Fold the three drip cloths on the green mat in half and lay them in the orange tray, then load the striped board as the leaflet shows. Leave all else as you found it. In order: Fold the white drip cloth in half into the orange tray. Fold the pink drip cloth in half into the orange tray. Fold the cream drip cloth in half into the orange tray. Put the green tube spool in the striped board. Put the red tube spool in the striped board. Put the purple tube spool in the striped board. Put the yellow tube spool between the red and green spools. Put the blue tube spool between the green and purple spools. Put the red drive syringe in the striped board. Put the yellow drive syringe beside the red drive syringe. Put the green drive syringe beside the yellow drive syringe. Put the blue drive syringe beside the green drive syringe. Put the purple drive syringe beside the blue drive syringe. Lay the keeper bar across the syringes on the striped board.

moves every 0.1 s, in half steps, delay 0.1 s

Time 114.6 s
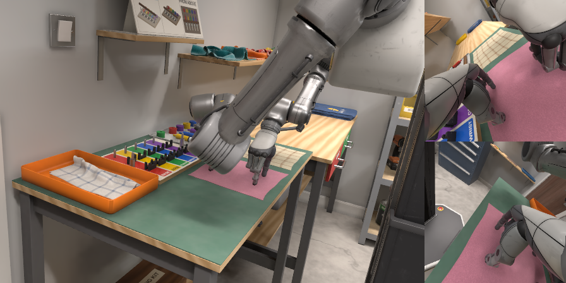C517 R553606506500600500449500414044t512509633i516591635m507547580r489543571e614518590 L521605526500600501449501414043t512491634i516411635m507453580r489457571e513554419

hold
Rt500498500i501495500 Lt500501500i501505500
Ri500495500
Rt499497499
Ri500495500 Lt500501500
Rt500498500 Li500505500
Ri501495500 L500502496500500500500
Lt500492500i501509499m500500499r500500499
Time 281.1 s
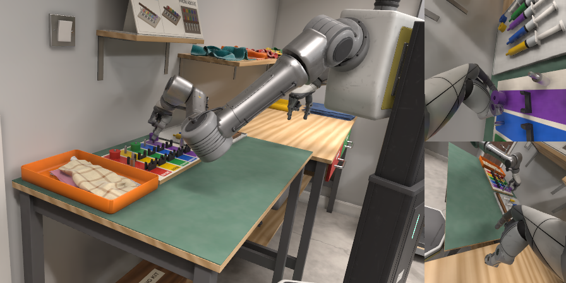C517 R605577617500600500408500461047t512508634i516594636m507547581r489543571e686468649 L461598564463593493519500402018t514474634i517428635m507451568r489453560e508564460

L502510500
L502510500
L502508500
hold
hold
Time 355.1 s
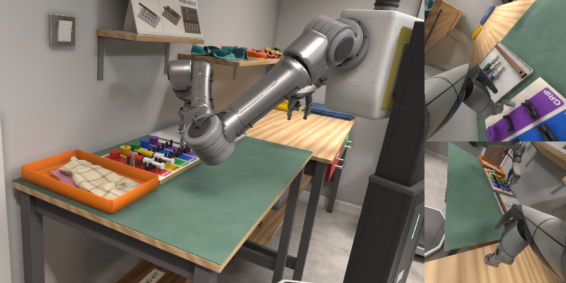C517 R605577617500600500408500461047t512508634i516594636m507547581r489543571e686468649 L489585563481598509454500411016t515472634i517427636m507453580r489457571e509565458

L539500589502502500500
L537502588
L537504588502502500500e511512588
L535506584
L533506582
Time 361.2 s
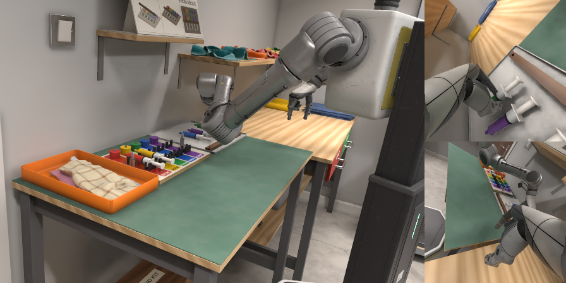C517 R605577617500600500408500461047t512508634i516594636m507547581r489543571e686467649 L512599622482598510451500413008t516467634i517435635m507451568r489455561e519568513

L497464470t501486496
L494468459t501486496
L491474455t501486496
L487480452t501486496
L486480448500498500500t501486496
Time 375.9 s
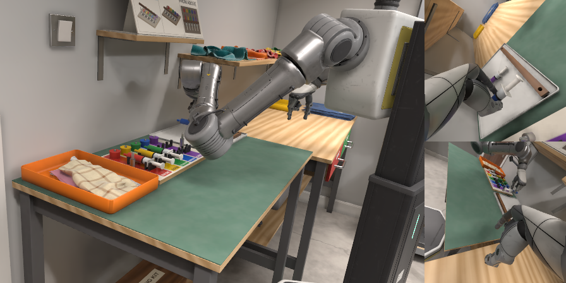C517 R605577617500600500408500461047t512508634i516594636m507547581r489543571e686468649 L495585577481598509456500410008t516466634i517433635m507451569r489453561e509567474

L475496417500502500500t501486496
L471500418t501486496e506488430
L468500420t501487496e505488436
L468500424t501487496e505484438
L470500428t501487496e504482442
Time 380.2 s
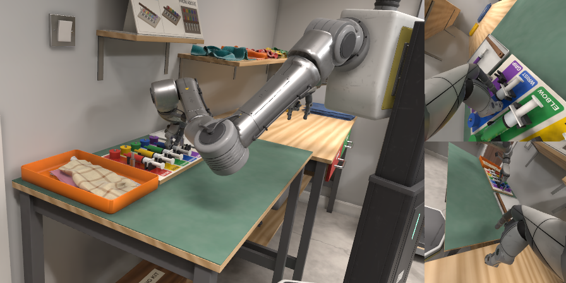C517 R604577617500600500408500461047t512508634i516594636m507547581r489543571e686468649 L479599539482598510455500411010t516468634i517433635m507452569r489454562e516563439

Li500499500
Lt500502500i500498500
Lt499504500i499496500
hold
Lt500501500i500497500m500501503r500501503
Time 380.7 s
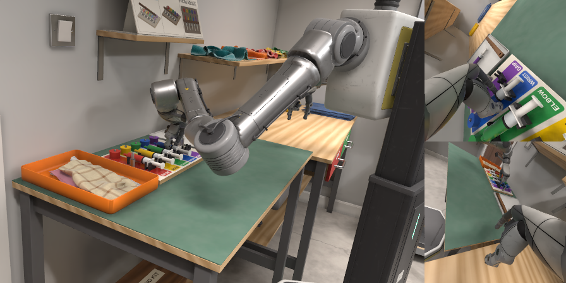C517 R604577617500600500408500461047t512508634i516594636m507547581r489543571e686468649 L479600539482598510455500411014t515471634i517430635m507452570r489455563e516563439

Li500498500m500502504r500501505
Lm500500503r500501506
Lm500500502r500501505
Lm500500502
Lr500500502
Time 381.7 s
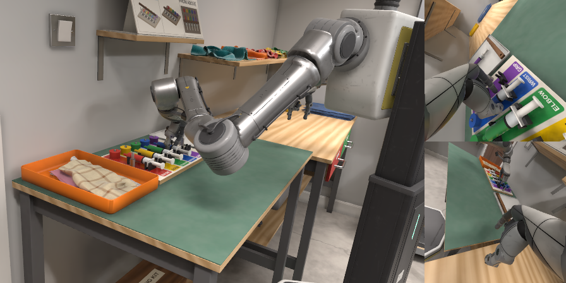C517 R604577617500600500408500461047t512508634i516594636m507547581r489543571e686468649 L479598539482598510455500411016t515472634i517427635m507453577r489456571e516562439

L503458506m500500502
L510456517m500500502
L518462534
L527470551
L529478568m500499501
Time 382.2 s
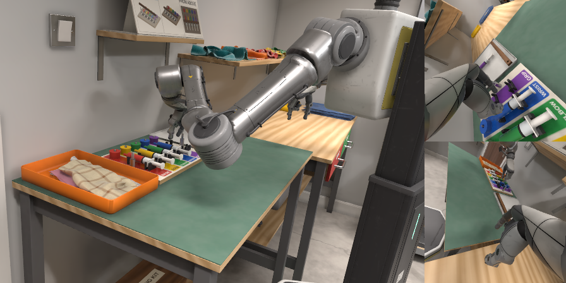C517 R604577617500600500408500461047t512508634i516594636m507547581r489543571e686468649 L482588544482598509455500411016t515472634i517426635m507454579r489456571e512560441

L532484576e486518573
L534490580e489522579
L535494584e493520582
L535498588502502502500e495518584
L534502590504502504500
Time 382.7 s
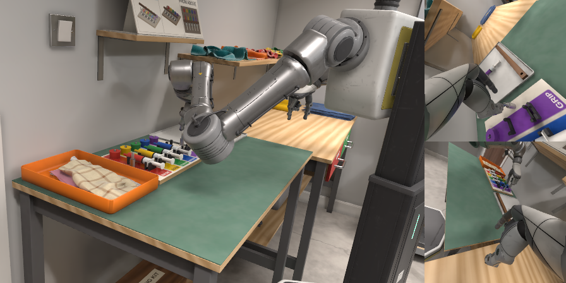C517 R604577617500600500408500461047t512508634i516594636m507547581r489543571e686468649 L490585565482598509455500411016t515472634i517426635m507453580r489456571e509564459

L536506592504502504500
L536508592504502504500
L536510590504504504500
L535512586504504504500
L531514582504502504500
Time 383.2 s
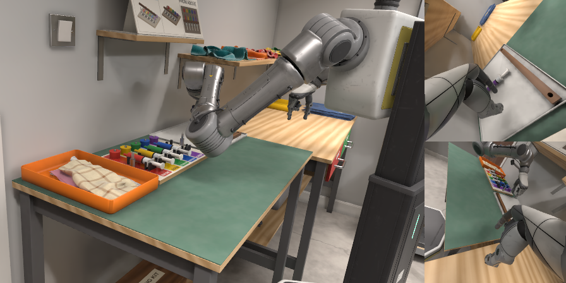C517 R605577617500600500408500461047t512508634i516594636m507547581r489543571e686467649 L498588589479597511452500412016t515472634i517426635m507453580r489456571e509567480

L528516577504502504500
L527518569e523508565
L524520561504502502500
L519528550504502502500
L514538538
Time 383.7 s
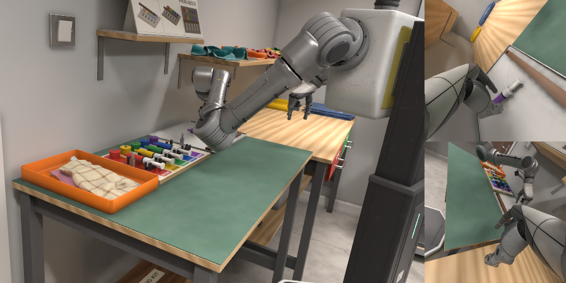C517 R605577617500600500408500461047t512508634i516594636m507547581r489543571e686467649 L505593608477596513451500413016t515472634i517426635m507453580r489456571e514569497

L508542521
L503542506
L498536498
L498526496
L500516496
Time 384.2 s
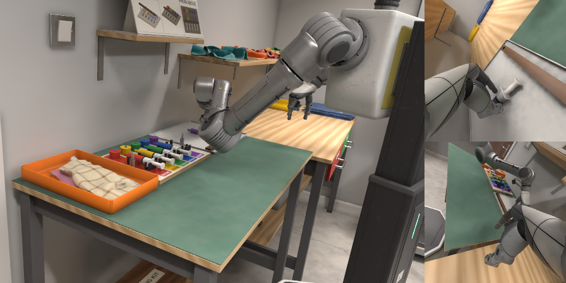C517 R605577617500600500408500461047t512508634i516594636m507547581r489543571e686467649 L507603612476596513450500413016t515472634i517426635m507453580r489456571e518571501

hold
hold
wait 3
L498498496
hold
L498498496
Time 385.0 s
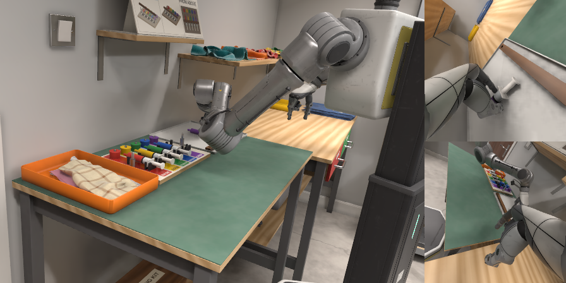C517 R605577617500600500408500461047t512508634i516594636m507547581r489543571e686467649 L507604612476596514450500413016t515472634i517427635m507453580r489456571e518572500

hold
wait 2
Lt501497500i500504500
Lt501496500
Li500505500
Lt500497500i500505500
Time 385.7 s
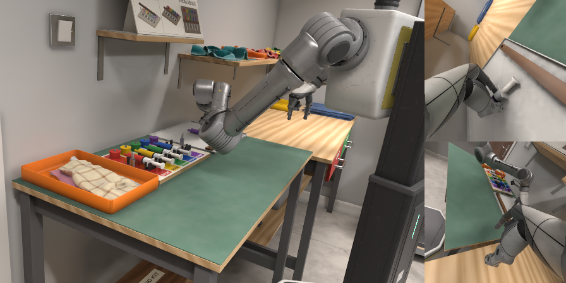C517 R605577617500600500408500461047t512508634i516594636m507547581r489543571e686467649 L506604612476596514450500413012t515469634i517430635m507453580r489456571e518572500

Lt500497500i500505500
Lt500500501i500501500
Lt500497499i501505498m500500499
Lt501491497i502510497m500500497r500500497
Lt501486495i502514495m500500496
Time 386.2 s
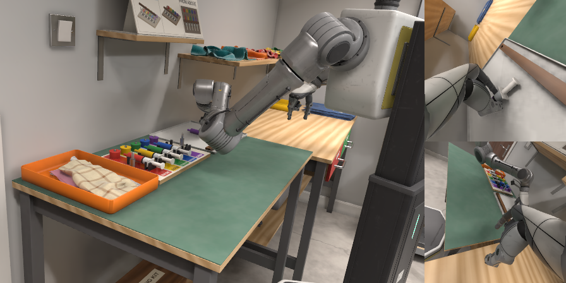C517 R605577617500600500408500461047t512508634i516594636m507547581r489543571e686467649 L506604612476596514450500413009t515468634i517433635m507453580r489456571e518572500

Lt501486496i501512496r500500497
Lt501486496i501513496m500500497r500500497
Lt501487496m500500497r500500497
Lt501486496m500500497r500499497
Lt501486496m500500497r500499497
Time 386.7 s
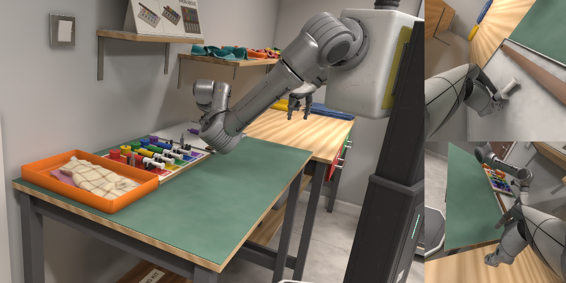C517 R605577617500600500408500461047t512508634i516594636m507547581r489543571e686467649 L506604612476596514450500413008t516467634i517434635m507452575r489456566e518572500

Lt501487496m500500497r500499497
L500494498t501487496m500500497r500499497
L500490498t501487496m500500497r500499497
L500482498t501487496m500500497r500499498
L500476496t501487496m500499497r500499499
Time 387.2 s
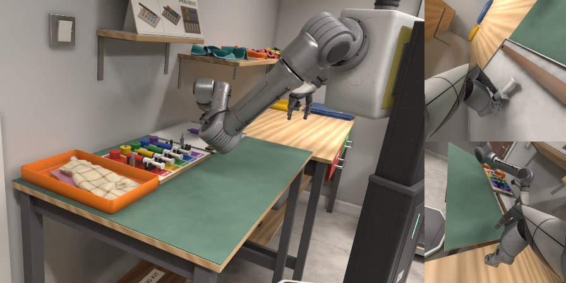C517 R605577617500600500408500461047t512508634i516594636m507547581r489543571e686467649 L506603612476596514450500413008t516467634i517434635m507452570r489454561e518571500

L499468492t501487497i502513496
L500464486t501487497
L498462478t501487496
L496464467t501486496
L493468457t501486496
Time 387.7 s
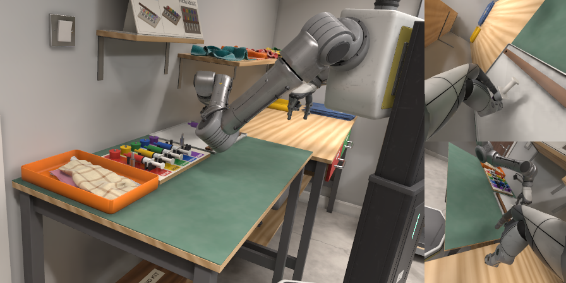C517 R605577617500600500408500461047t512508634i516594636m507547581r489543571e686468649 L506595609476596514450500413008t516467634i517434635m507451568r489453560e515570499

L491474453500498500500t501487496
L488478448t501487496e492502465
L482478446t501487496e492500463
L478480439498498500500t501487496
L475480435t501487496
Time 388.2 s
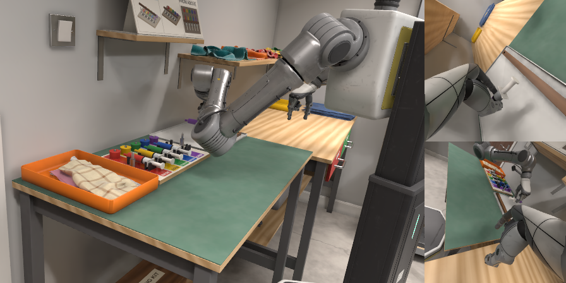C517 R605577617500600500408500461047t512508634i516594636m507547581r489543571e686468649 L503589596476596514451500413008t516467634i517434635m507451568r489453560e513570489

L473484431498496500500t501487496
L474484429t501487496
L474488429500498498500t501487496
L476490429500498498500t501487496
L476494429t501487496
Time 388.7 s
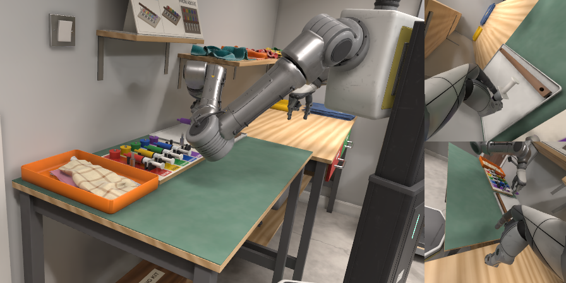C517 R605577617500600500408500461047t512508634i516594636m507547581r489543571e686468649 L496585579476596513453500412008t516467634i517434635m507451568r489453560e510568474

L476498427t500487496
L478500425t500487496e505492434
L478500421t500487496e509490435
L480498425t500487496
L483498434t500487496
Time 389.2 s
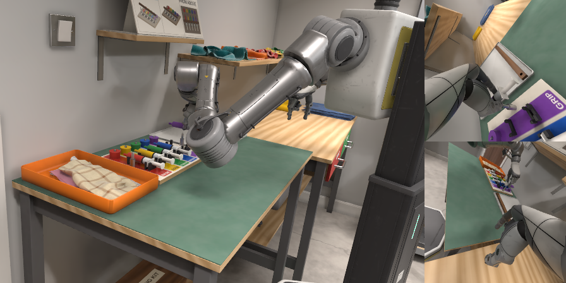C517 R605577617500600500408500461047t512508634i516594636m507547581r489543571e686468649 L490585560476596513454500411008t516467634i517434635m507451568r489453560e511565456

L487500450t500487496
L492500467t500487496
L494506481t500487496
L497520490t500487496
L499528494t500487496
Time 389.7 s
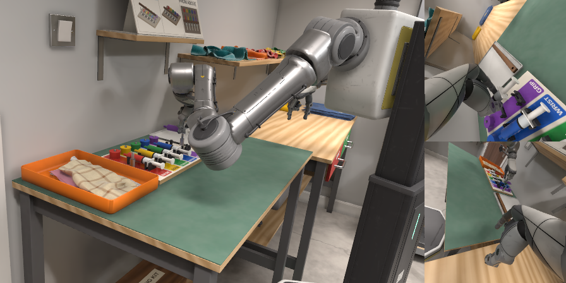C517 R604577617500600500408500461047t512508634i516594636m507547581r489543571e686468649 L487586551476596513454500411008t516467634i517434635m507451568r489453560e512562445

L500532496t500487496
L502528498t500487496
L502522498t500487496
L500512498t500487496
L500504498t500487496
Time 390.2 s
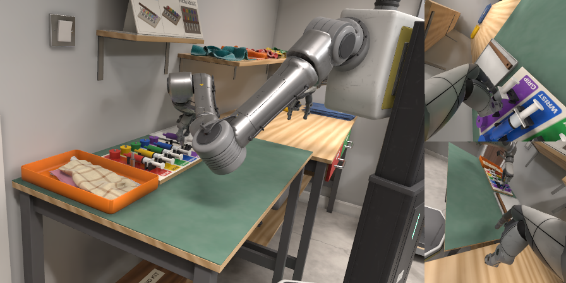C517 R604577617500600500408500461047t512508634i516594636m507547581r489543571e686468649 L487593550476596513454500411008t516467634i517434635m507451568r489453560e515564444

Lt500487496
Lt500487496
Lt500487496
Lt500487496
Lt500487496
L502498500t500487496
Lt500487496
Lt500487496
Lt500487496
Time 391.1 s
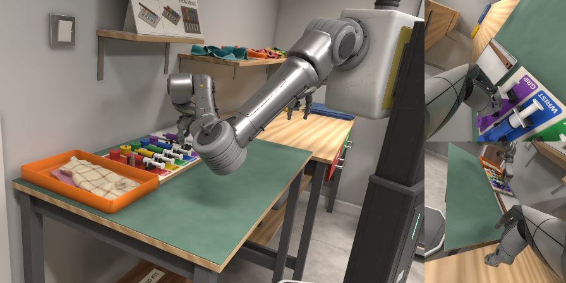C517 R604577617500600500408500461047t512508634i516594636m507547581r489543571e686468649 L487594550476596513454500411008t516467634i517434635m507451568r489453560e515565444

Lt500487496
L502498498500498502500t500487496
L502502498502496504500t500487496
L504506498503496506500t500487496
L502506498t500487496
L502506498t500487496
L502508498t500487496
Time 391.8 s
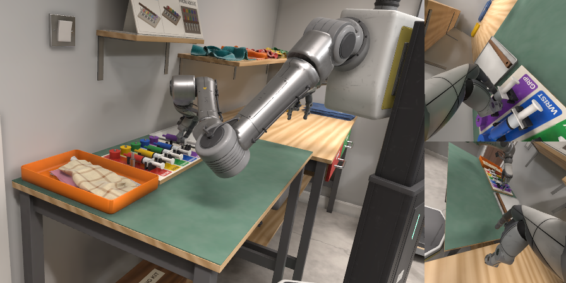C517 R605577617500600500408500461047t512508634i516594636m507547581r489543571e686468649 L487595550473595513456500410008t516467634i517434635m507451568r489453560e517566443

L502508498t500487496
L502506498t500487496
L500506498t500487496
L500508498t500487496
L500508500t500487496
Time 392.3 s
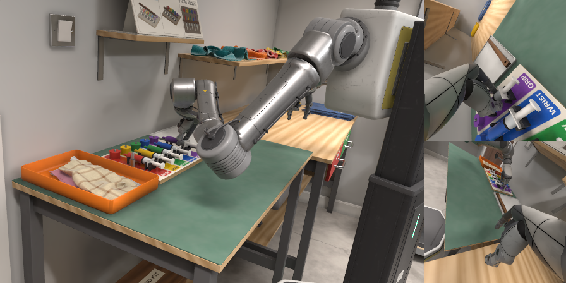C517 R604577617500600500408500461047t512508634i516594636m507547581r489543571e686468649 L487597550473595513456500410008t516467634i517434635m507451568r489453560e518567443

L502506500t500487496
L502506498t500487496
L502506498t500486496
L500506498t500486496i502512496
Lt500486496
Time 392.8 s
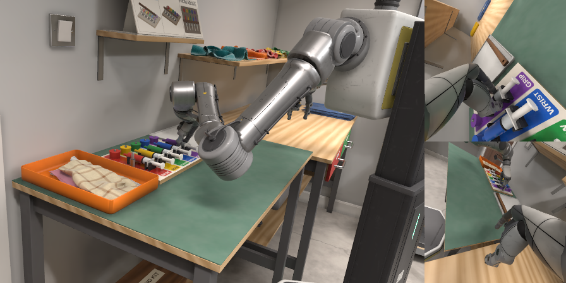C517 R604577617500600500408500461047t512508634i516594636m507547581r489543571e686468649 L487599550473595513456500410008t516467634i517434635m507451568r489453560e519567443

Lt500486496
Lt500487496i502511496
Lt500487497i502511497
Lt500491498i501507498
Lt500498500i500502500
Lt500501500i499500500
hold
Lt500501500i500499500
hold
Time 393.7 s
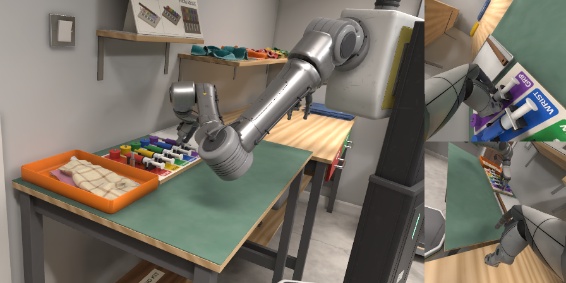C517 R605577617500600500408500461047t512508634i516594636m507547581r489543571e686468649 L487599550473595513456500410011t515469634i516433635m507451568r489453560e519568443

Lt500503499i500497499
hold
Lt500502500i500497500m500500502r500501502
Li500497501r500502505
Lm500502507r501503507
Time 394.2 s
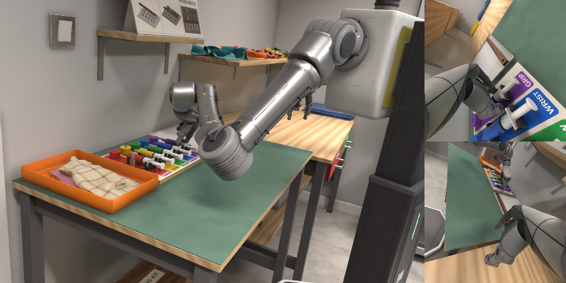C517 R605577617500600500408500461047t512508634i516594636m507547581r489543571e686468649 L487599550473595513456500410015t515471633i517430635m507451568r489454561e519568443

Lm500503507r501502507
Lm500501507r500501505
Lm500500505r500500504
Lm499499504
L502494500e501506506
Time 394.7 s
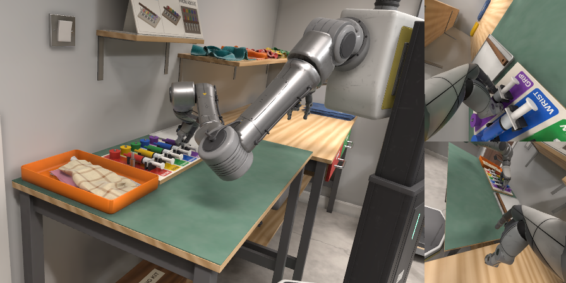C517 R605577617500600500408500461047t512508634i516594636m507547581r489543571e686468649 L487599550473595513456500410015t515471634i517428636m507454577r489457570e519568443

L502476498
L504458498m500500501
L504444498500494500500
L510440499502488498500
L518442504502482496500
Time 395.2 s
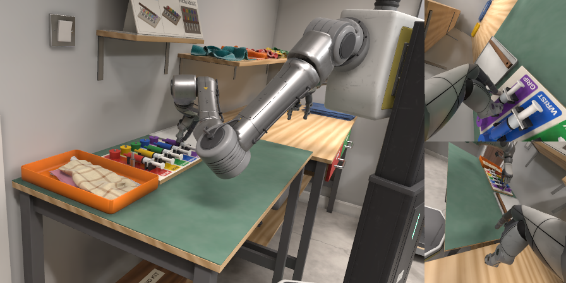C517 R604577617500600500408500461047t512508634i516594636m507547581r489543571e686468649 L488592550472595513457500410015t515471634i517427636m507453580r489457571e517566444

L523452509503478494500
L525466511501480494500
L521478508500484496500
L514488504
hold
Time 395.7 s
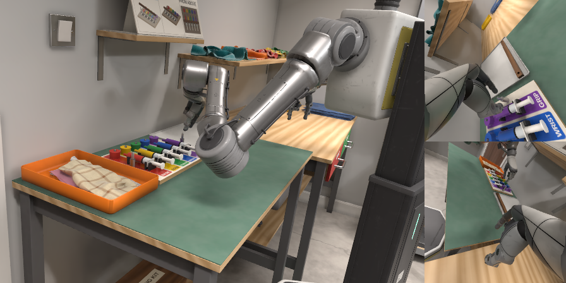C517 R605577617500600500408500461047t512508634i516594636m507547581r489543571e686468649 L493582552474596510472503404015t515471634i517427636m507453580r489457571e517568447

hold
hold
L500498500
hold
Lt500502501i500497501m500500502
Lt498511502i500485502m499498516
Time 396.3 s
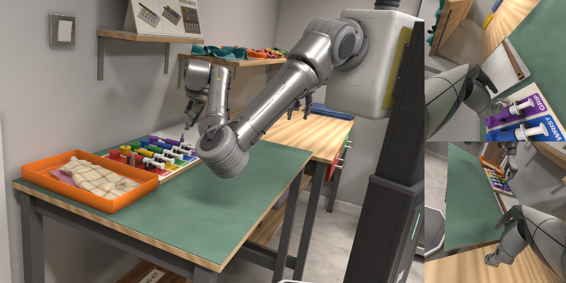C517 R605577617500600500408500461047t512508634i516594636m507547581r489543571e686468649 L493581552474596510473503404015t515471634i517427636m507453580r489457571e517568447

Lt496525502i503473502m498479542
Lt495533499i507468499m499455550
Lt496527497i506477497m499445536
Li506487497m502458514
Lt499506498m502474501
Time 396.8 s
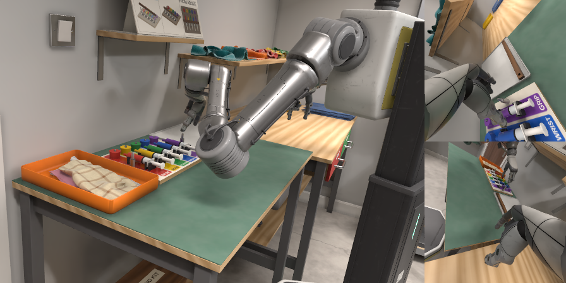C517 R605577617500600500408500461047t512508634i516594636m507547581r489543571e686468649 L493581552474596510473503404085t510504635i522393636m505413634r489457571e517568447

Lm502488499
Lt500498500i501500500m500500499
L502498500500498500500t501494501i500504501m500508501
L506498503500494500500t501491501i500508501m500511501
L507500507500490498500t502490500i500510500m500511500e512516519
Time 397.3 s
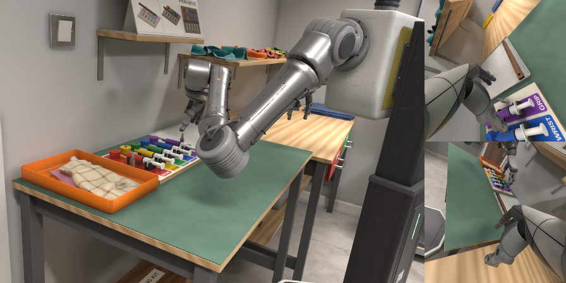C517 R605577617500600500408500461047t512508634i516594636m507547581r489543571e686468649 L493581552474596510474503404100t509507633i526389635m507393635r489457571e517568447

L509500509502486496500t502490500i500510500m500511500
L511500513502482496500t502490500i500509500m500511500
L512498515500480496500t502490500i500510500m500511500
L516498518500480496500t502489500i500510499m500511499
L516500520502478496500t502489500i500510499m500511499
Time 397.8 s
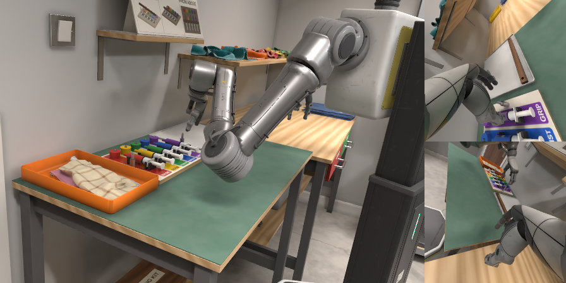C517 R605577617500600500408500461047t512508634i516594636m507547581r489543571e686468649 L495582555476597507487504401067t512491634i526405636m507410636r489457571e521573452

L518500522502474496500t502490500i500509500m500511500
L519500524503472494500t501491500i500510500m500510500
L523502529503472494500t501491500i500511500m500504500
L525504531501470494500t500501500i500501500
L527504531501468494500t500497500i500501500m500503500r500500499
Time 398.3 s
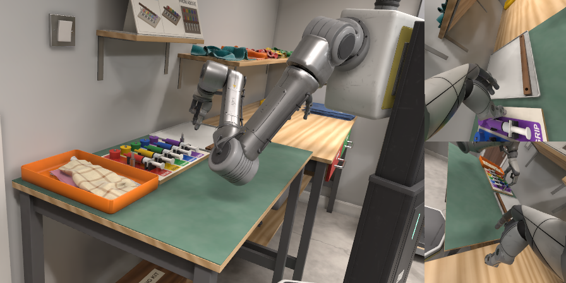C517 R605577617500600500408500461047t512508634i516594636m507547581r489543571e686468649 L500582562479598504510506401036t514476634i526421635m507426635r489457571e527579462

L527504533503468494500t500501500i500501500m500502500r499500500
L526506535503468494500t501496500i500505500r500500501
L528506537503468494500t501496500r500500501
L530506539503468494500t500498500i500499500m500501500
L532506540501466494500t500494499i500502500m500503500r500500498
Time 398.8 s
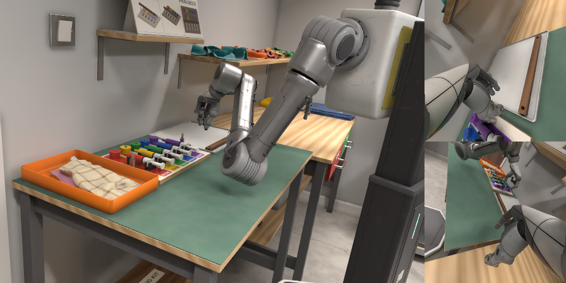C517 R605577617500600500408500461047t512508634i516594636m507547581r489543571e686467649 L507584571485599501538506408031t515473634i526425635m507428635r489457572e536585477

L532508540501466494500t500499500m500499500r500500499
L532508540503468494500t500497500i500502500m500501500e532506558
L532510540503470494500t500502500i500501500m500498500r500500501e513500548
L532510538503470494500t500501500e499494542
L530510537503470494500e493490542
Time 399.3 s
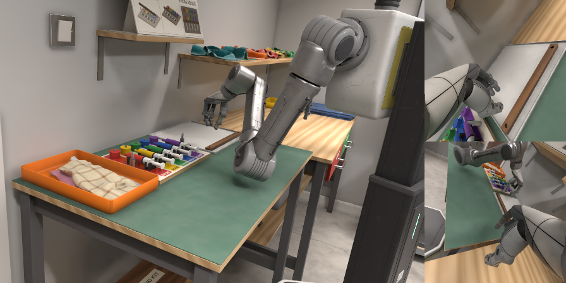C517 R605577617500600500408500461047t512508634i516594636m507547581r489543571e686468649 L515586581491600499563505423026t515470634i526427635m507429635r489457571e544588492

L528510537503470494500e493488542
L530512539503472494500e493486542
L534516542503474494500e509490545
L536522540503478494500e525496543
L532524536503480494500
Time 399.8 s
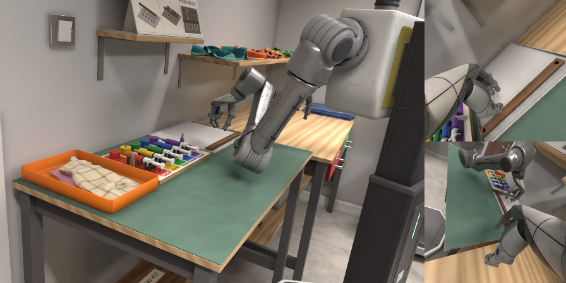C517 R605577617500600500408500461047t512508634i516594636m507547581r489543571e686467649 L523590592496600499581502442028t515471634i526427635m507427635r489457571e544585503

L523526525502482496500
L515528514502484496500
L508528505500488498500
L502526500
L500518498
